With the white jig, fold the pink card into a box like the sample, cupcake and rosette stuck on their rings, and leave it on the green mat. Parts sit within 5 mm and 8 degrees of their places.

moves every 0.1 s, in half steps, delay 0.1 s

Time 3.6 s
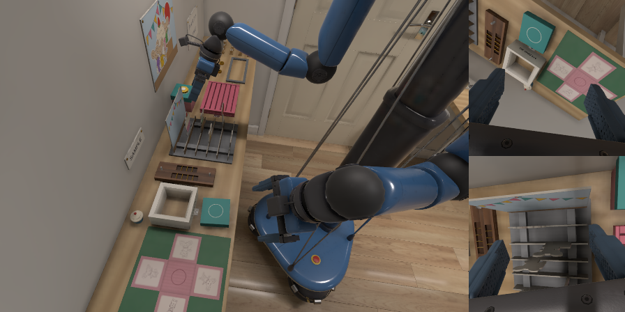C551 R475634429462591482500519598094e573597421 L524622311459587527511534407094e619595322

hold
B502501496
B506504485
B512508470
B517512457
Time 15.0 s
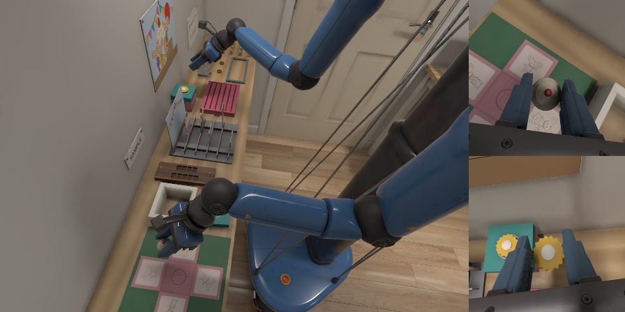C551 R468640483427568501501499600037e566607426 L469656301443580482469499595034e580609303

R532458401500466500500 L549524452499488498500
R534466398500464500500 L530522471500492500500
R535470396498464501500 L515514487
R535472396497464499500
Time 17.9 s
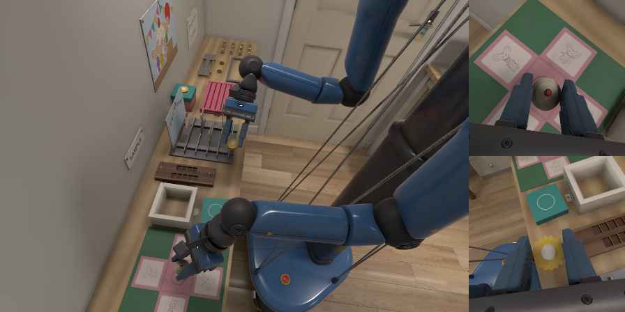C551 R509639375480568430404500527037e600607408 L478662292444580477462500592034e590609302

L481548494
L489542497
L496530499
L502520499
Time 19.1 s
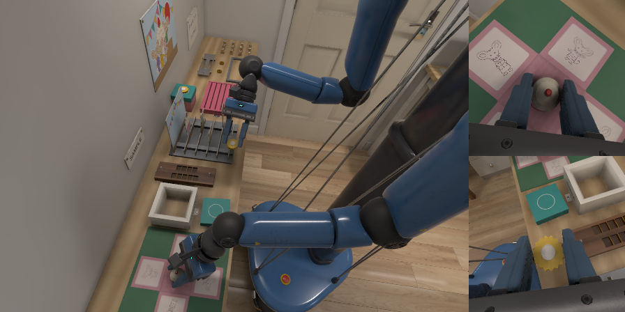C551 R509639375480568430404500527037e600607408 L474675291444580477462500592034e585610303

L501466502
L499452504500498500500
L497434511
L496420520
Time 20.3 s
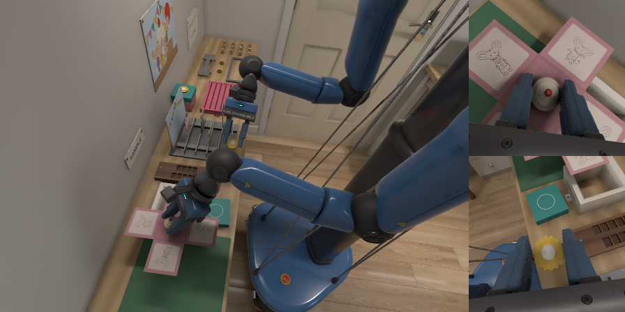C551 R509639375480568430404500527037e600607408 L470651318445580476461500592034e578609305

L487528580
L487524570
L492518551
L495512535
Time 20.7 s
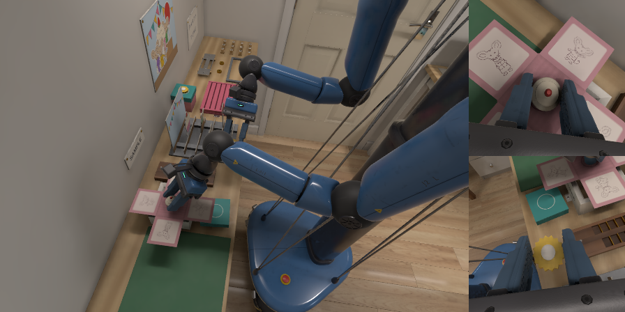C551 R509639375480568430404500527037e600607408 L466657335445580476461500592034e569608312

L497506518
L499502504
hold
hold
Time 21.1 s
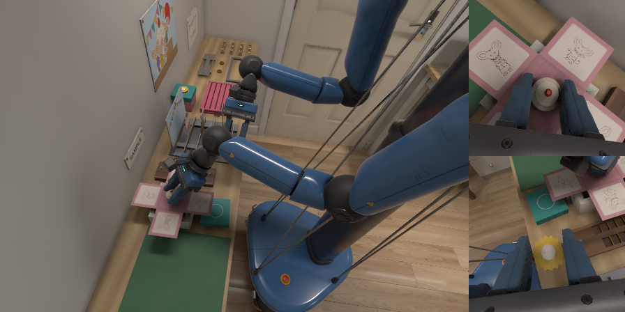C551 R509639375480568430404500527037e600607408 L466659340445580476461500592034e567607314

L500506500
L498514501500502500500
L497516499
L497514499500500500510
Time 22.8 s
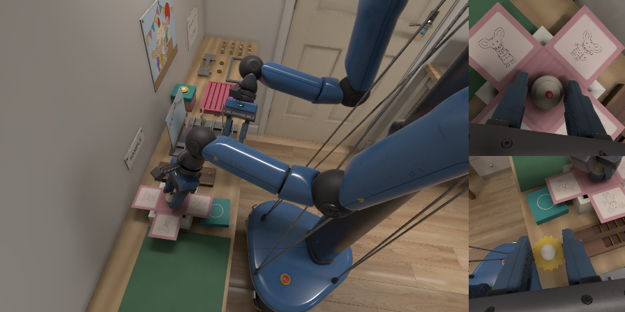C551 R509639375480568430404500527037e600607408 L466663340464592483453498588044e559604316

L505504503517486469500
L505506503518486471500
L504506501516488473500
L504508501511490477500
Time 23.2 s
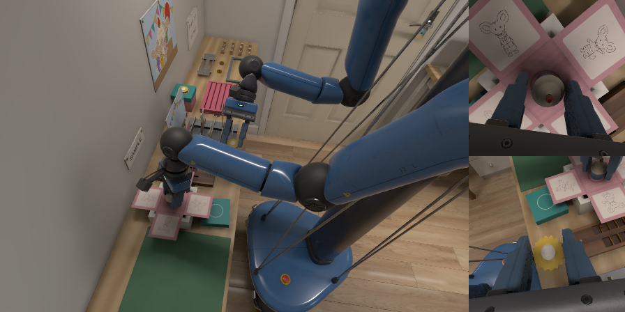C551 R509639375480568430404500527037e600607408 L467664341488599494443498582044e549600316

L503508501508492485500
L502512499504496492500
L502518499
L500522500
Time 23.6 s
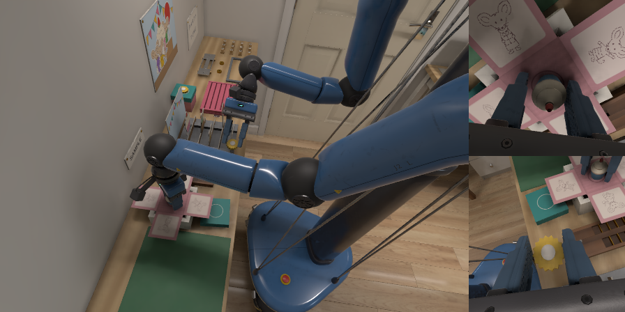C551 R509639375480568430404500527037e600607408 L468666341500600500438500579044e543597316

L500522500
L500526500
L502532499500500500500
L500538500
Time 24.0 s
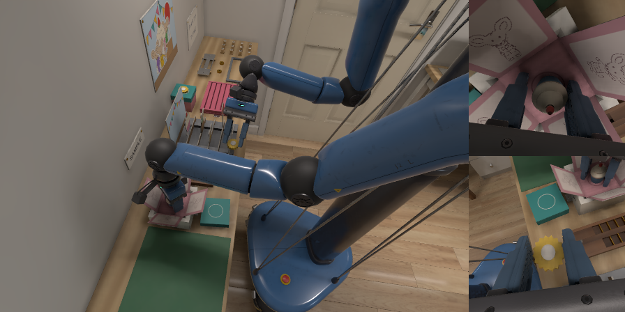C551 R510639375480568430404499527037e600607408 L468670341500600500439500579043e542597317

L498544501
L498538501
L500524500
L502510499
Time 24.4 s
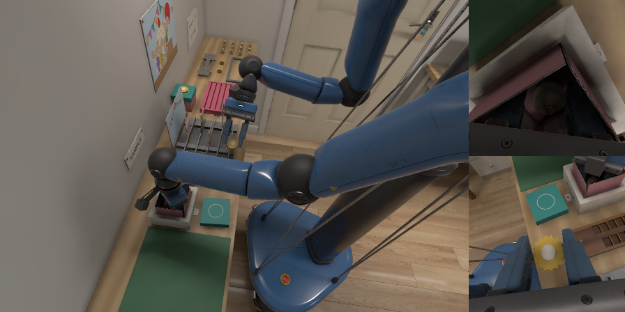C551 R509639375480568430404500527037e600608408 L468679341500600500439500579044e540596317

L502502499
hold
hold
R492506484500496500500 L500480500
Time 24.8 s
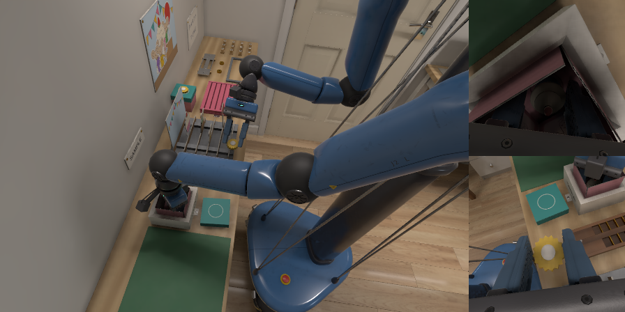C551 R509639375480568430404500527037e600607408 L468680341500600500439500579044e540595317

R487512462500492500500 L500452500
R483520442500488500500 L498424501
R478526427500486500500 L501410497
R475532420500484500500 L504414492498500501500
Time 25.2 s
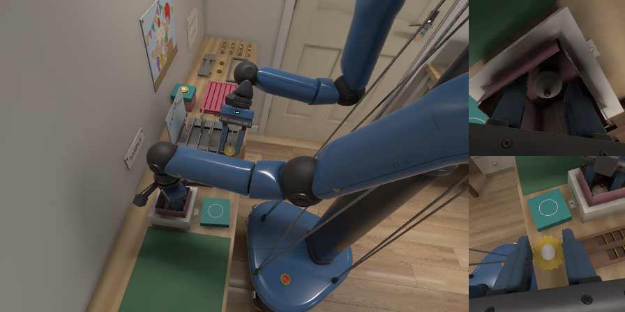C551 R507642367484568429402500522037e596608410 L467670341500600500439500579044e543597317

R474536420500484500500 L510430484495498504500
R475544426500484500500 L527442460489498512500
R481548437500486500500 L541448434485496518500
R489542460500490500500 L553452419481496519500
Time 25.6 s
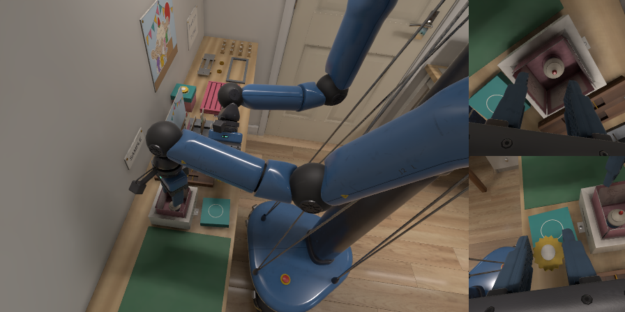C551 R501650350493568427400500509037e583610411 L470654336495600496438500578044e549601314

R496532480501492502500 L558454413480496521500
R500516494 L557454412480496521500
R500504500 L557456412480494521500
L557458412480494521500
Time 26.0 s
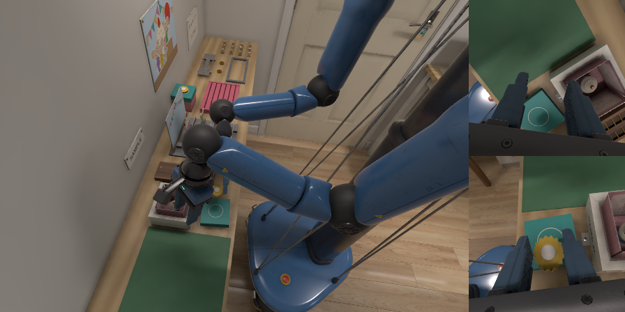C551 R499657344498569427400500503037e577610409 L482643318479596482435500576044e568608308

L557456412478496522500
L556456410478496522500
L556456410480494521500
L556456414480494521500
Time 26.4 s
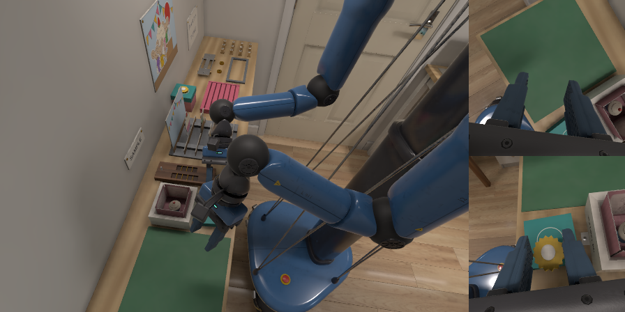C551 R499657344497569427400500503037e577610409 L494634299464588467433500574044e589610302

L552460422481496519500
L541468440484498516500
L527478460489498510500
L512488479493498504500
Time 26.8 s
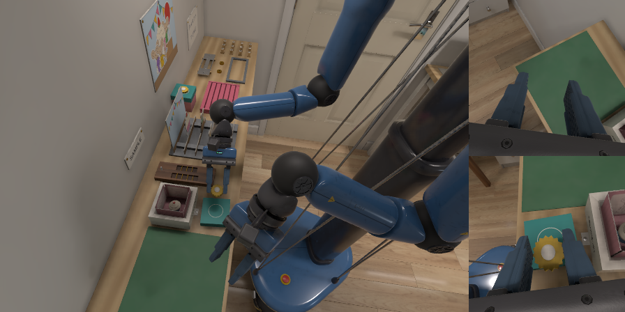C551 R499657344497569427400500503037e577610409 L505625282454577456431500572044e607607300

hold
L500500500
hold
hold
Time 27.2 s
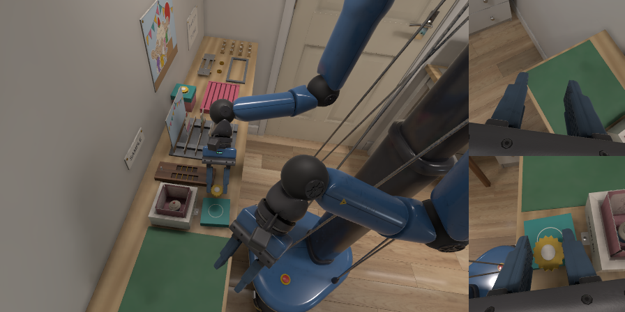C551 R499657344497569427400500503037e577610409 L507624279452574453430500571044e610606300

R502512487
R501526472 L500500500
R499538465
R498546463500502500500
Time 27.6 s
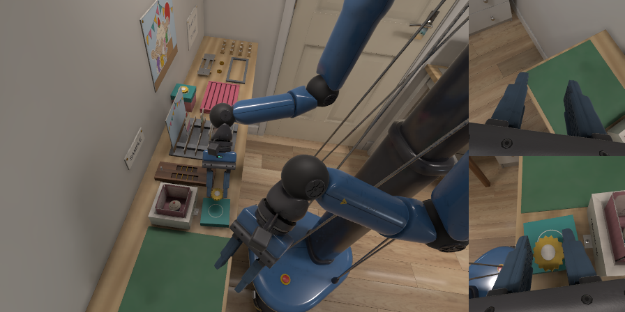C551 R500659342497569427400500503037e576609409 L507624279453574453430500571044e610606300

R499544473
R501534489
R499522498
R500516500
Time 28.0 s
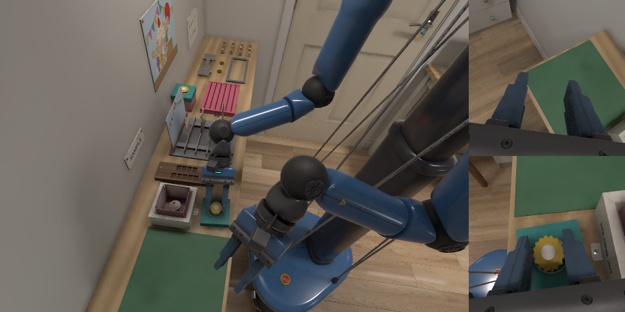C551 R499670335497569427400500504037e573609407 L507624279453574453430500571044e610606300

hold
hold
hold
R500498500
R500494500
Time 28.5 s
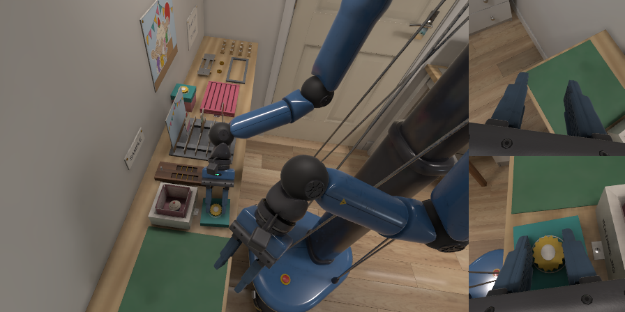C551 R499672335497569427400500504037e572609407 L507624279453574453430500571044e610606300

R502490499
R502488499
R500480500498500501500
R498470501498502501500
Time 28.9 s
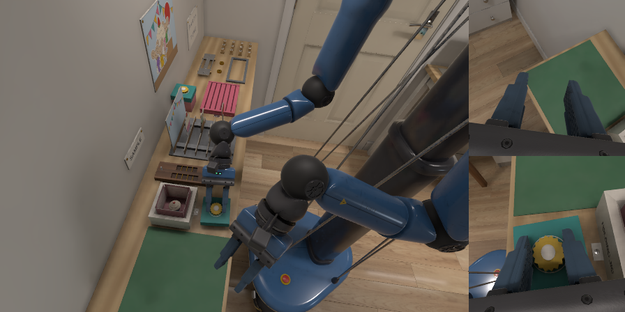C551 R499669335497569427400500504037e573609407 L507624279453574453430500571044e610606300

R494450502497504503500
R491434503496504506500
R482424508496504506500
R469422515495504504500
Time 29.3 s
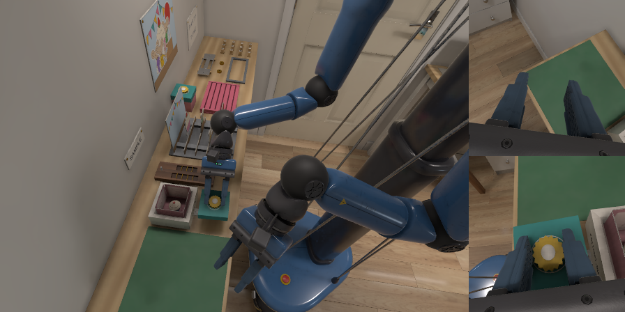C551 R498658336493567426400497507037e576609408 L507624279453574453430500571044e610606300

R453436522495506504500
R442458528496506506500
R437482532496504506500
R439502531496504506500
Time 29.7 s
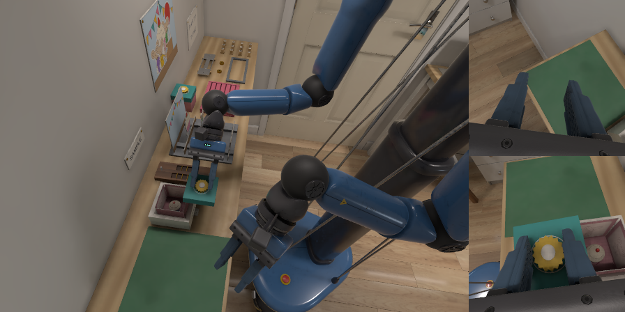C551 R489646340488564424401494511037e572609408 L507624279452574453430500571044e610606300

R453510524
R470510516499502503500
R484504508
R496502501
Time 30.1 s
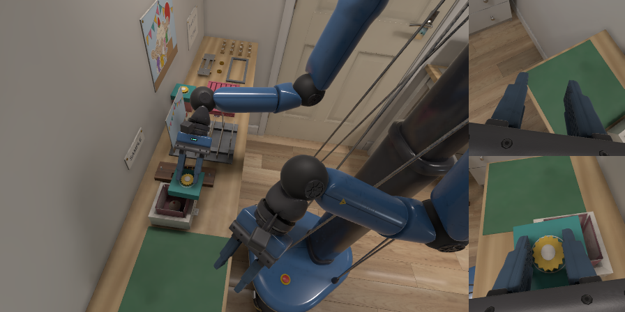C551 R477647346484562423401491513037e565608407 L507624279453574453430500571044e610606300

hold
hold
hold
R491502492
R482504483
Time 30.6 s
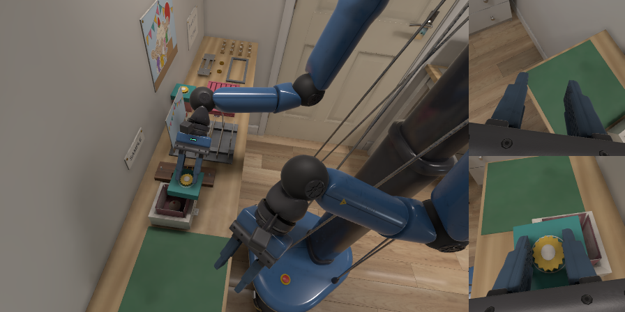C551 R477647346484562423401491513037e565608407 L507624279453574453430500571044e610606300

R473506477
R469506477
R472506480
R480508484498500501500
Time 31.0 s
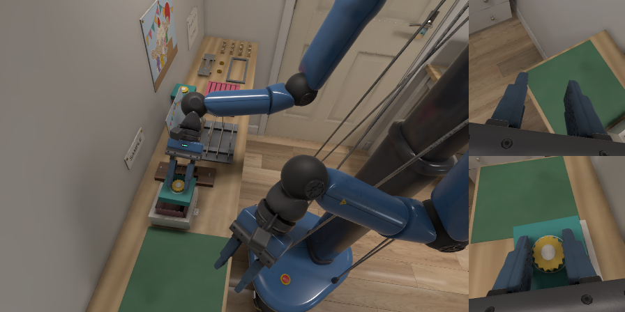C551 R471649341484562423401491513037e559607405 L507624279453574453430500571044e610606300

R491510491
R497510499500500500500
R501510502
R500506500
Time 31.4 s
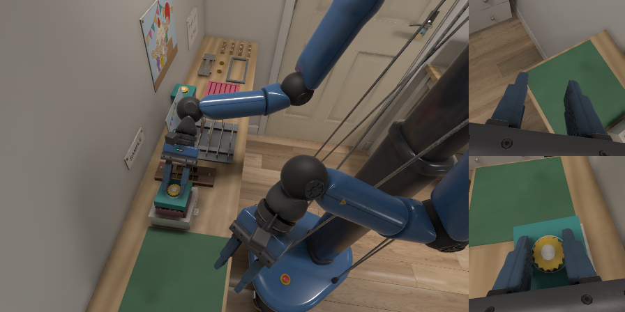C551 R469651339484561422401491513037e555606404 L507624279453574453430500571044e610606300

R500504500
R500502500
R497500499
R494500496
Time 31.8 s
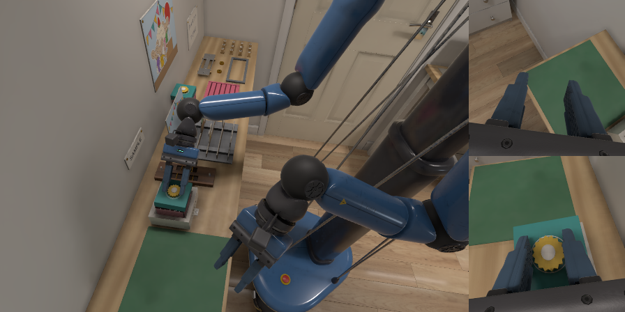C551 R469652339484561422401491513037e555606404 L507624279453574453430500571044e610606300

R494500496
R494498496
R497500497502500499500
R497504499503500497500
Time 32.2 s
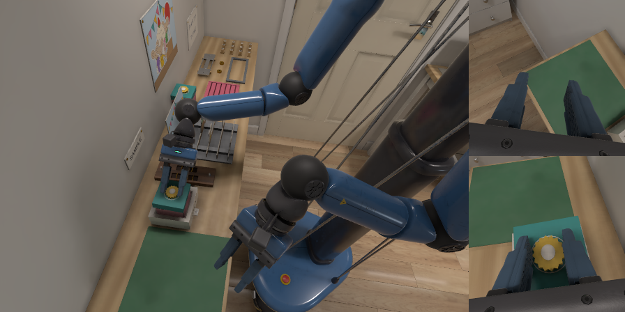C551 R468652338484561423401491513037e554605403 L507624279453574453430500571044e610606300

R499506498504500492500
R499508498508500491500
R498510501508500491500
R498510501506500492500
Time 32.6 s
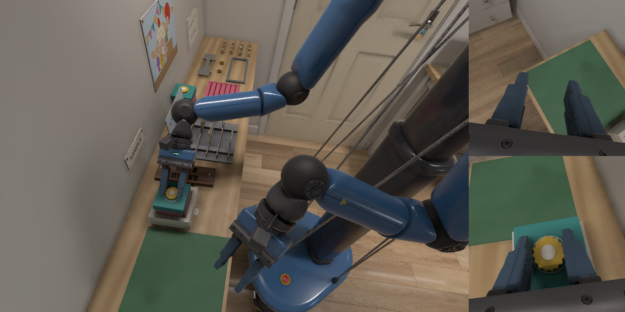C551 R467654338488565425401496513037e552604402 L507624279453574453430500571044e610606300

R503512501504500494500
R504512501503500497500
R503512501
R500512500
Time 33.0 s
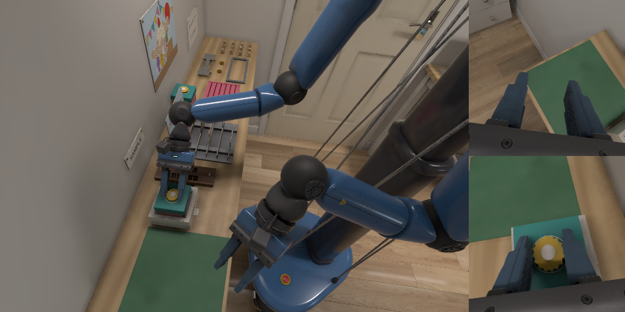C551 R468656338491568427401500513037e550604402 L507624279453574453430500571044e610606300

R500510500
R500506500
hold
hold
R500500500
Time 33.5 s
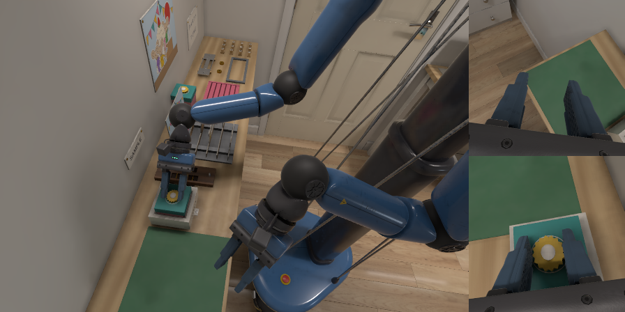C551 R468658338490568427401500513037e549603402 L507624279452574453430500571044e610606300

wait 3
R500500500500500500540
R500500500500500500540
R500500500500500500540
R500500500500500500540
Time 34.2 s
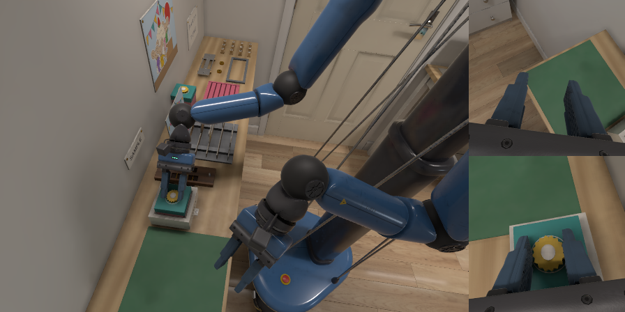C551 R468658338491568427401500513037e549604402 L507624279453574453430500571044e610606300

R500500500500500500540
R500500500500500500540
R500500500500500500530
hold
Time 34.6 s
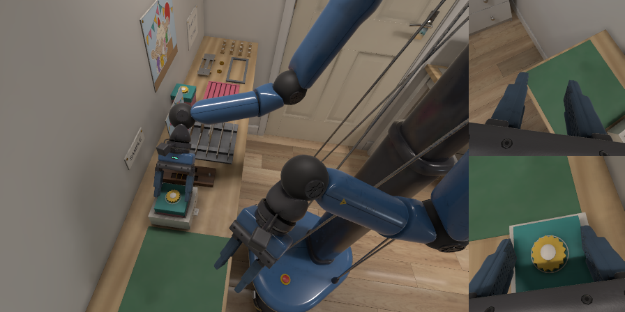C551 R468658338491568427401500513077e549603402 L507624279453574453430500571044e610606300

hold
hold
R500502500
R500514500504500499500
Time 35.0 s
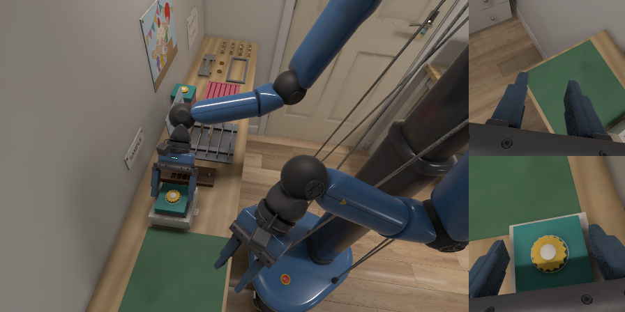C551 R468658338491568427401500513094e549604402 L507624279453574453430500571044e610606300

R500522500506500500500
R500520500506500500500
R500516500
hold
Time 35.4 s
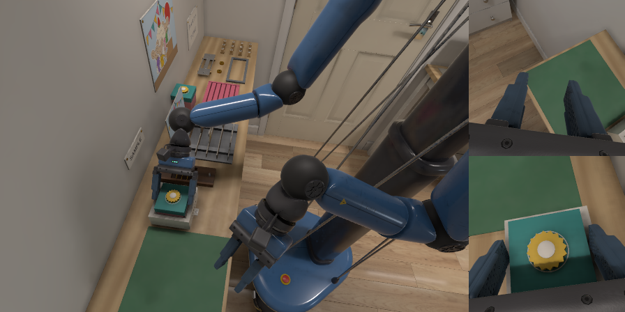C551 R467662338491570430401500513094e548603401 L507624279453574453430500571044e610606300

R501502502
R501498502500500500497
R501500502500500500496
R500500500
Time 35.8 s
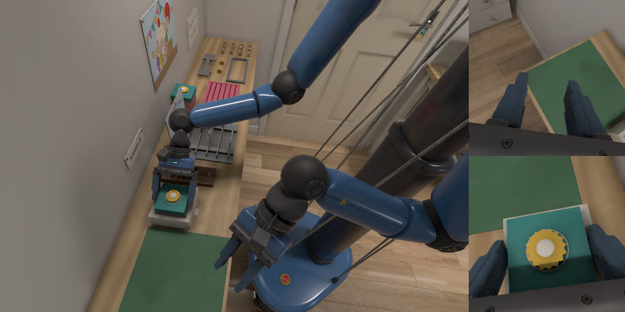C551 R468663338491571430401500513094e548603401 L507624279453574453430500571044e610606300

hold
hold
R500500500500498500497
hold
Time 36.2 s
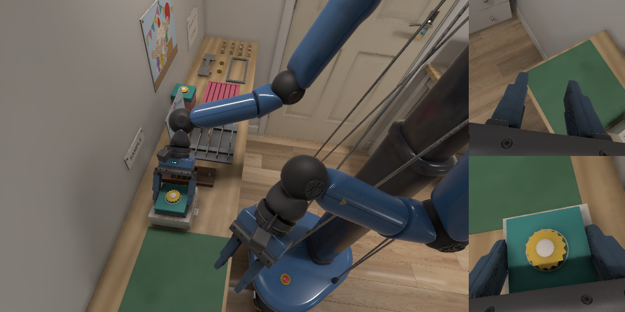C551 R467663338491571430401500512088e548603401 L507624279453574453430500571044e610606300

R500500500500500500497
hold
hold
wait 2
R500500500500506500500
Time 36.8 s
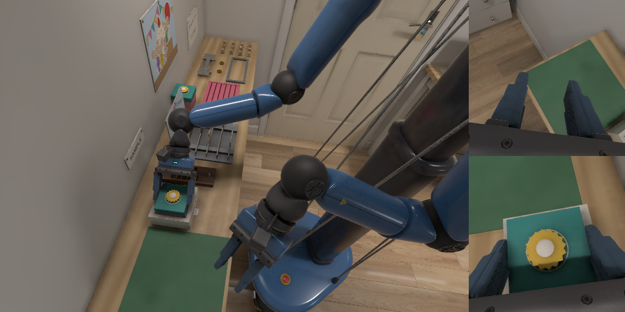C551 R467663338491571430401500512087e547603401 L507624279453574453430500571044e610606300

R498500501500514500500
R500500500500514500500
R500498500500512500500
R500492500500508500500
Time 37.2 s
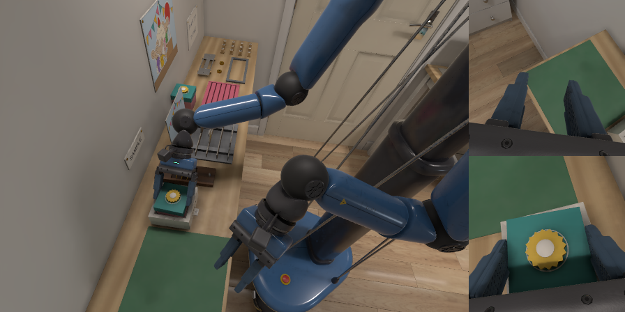C551 R467663338486571431402500520087e550604401 L507624279453574453430500571044e610606300

R500484500500504500496
R498466501500504500508
R498452501
R500442500
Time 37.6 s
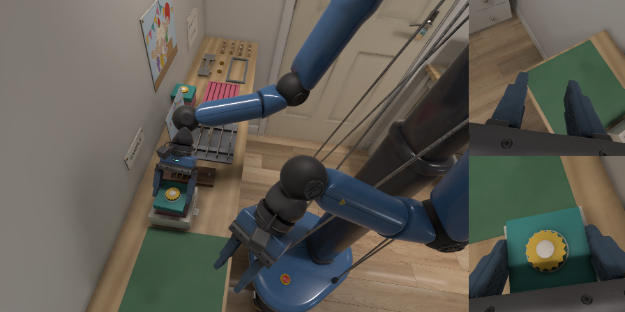C551 R467658338485571431402500521087e552604401 L507624279453574453430500571044e610606300

R499436498
R503450482498502501500
R510474461
R511492439500496500500
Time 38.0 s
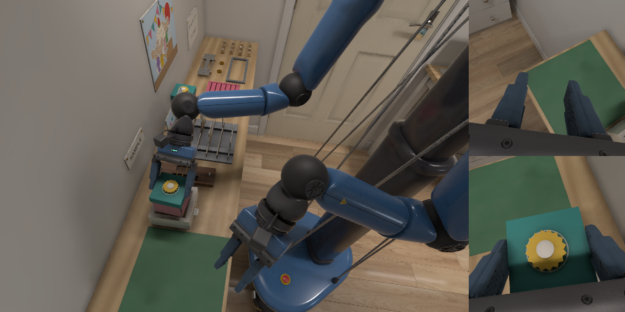C551 R468647336484571431403500522087e553605401 L507624279452574453430500571044e610606300

R513500424500494500500
R513504418500494500500
R515506419500496500500
R517508418500496500500
